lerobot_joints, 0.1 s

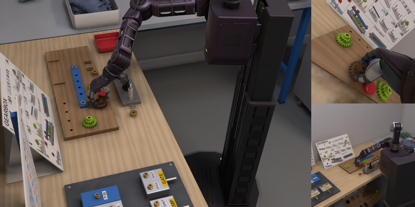R joints 85 9 -112 85 -133 54 -99, 545 83 46, 0 0 -100, 96 29 0, 30, tips 13 15 104, 20 57 105, 6 60 105, -8 35 47, -18 35 43. Torso joints 705. Base. Camera 362 1374 1131, -3 -76 -65, -100 1 3
{"j1.pos": 85.3, "j2.pos": 9.0, "j3.pos": -112.4, "j4.pos": 85.3, "j5.pos": -133.4, "j6.pos": 54.2, "j7.pos": -98.5, "grip.pos": 38, "thumb_x.pos": 12.7, "thumb_y.pos": 15.4, "thumb_z.pos": 104.4, "index_x.pos": 19.8, "index_y.pos": 57.2, "index_z.pos": 105.1, "middle_x.pos": 5.6, "middle_y.pos": 59.6, "middle_z.pos": 105.4, "ring_x.pos": -8.5, "ring_y.pos": 35.0, "ring_z.pos": 47.5, "little_x.pos": -18.1, "little_y.pos": 34.6, "little_z.pos": 42.7, "t1.pos": 704.8, "forward.pos": 0.0, "left.pos": 0.0, "turn_left.pos": 0.0}

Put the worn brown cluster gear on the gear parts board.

{"j1.pos": 84.5, "j2.pos": 8.9, "j3.pos": -112.7, "j4.pos": 84.8, "j5.pos": -134.3, "j6.pos": 53.8, "j7.pos": -98.2, "grip.pos": 19, "thumb_x.pos": 13.3, "thumb_y.pos": 33.0, "thumb_z.pos": 101.2, "index_x.pos": 18.6, "index_y.pos": 50.8, "index_z.pos": 103.6, "middle_x.pos": 4.9, "middle_y.pos": 49.4, "middle_z.pos": 102.0, "ring_x.pos": -8.6, "ring_y.pos": 35.1, "ring_z.pos": 47.4, "little_x.pos": -17.8, "little_y.pos": 34.7, "little_z.pos": 42.5, "t1.pos": 704.8, "forward.pos": -0.2, "left.pos": 0.1, "turn_left.pos": 0.0}
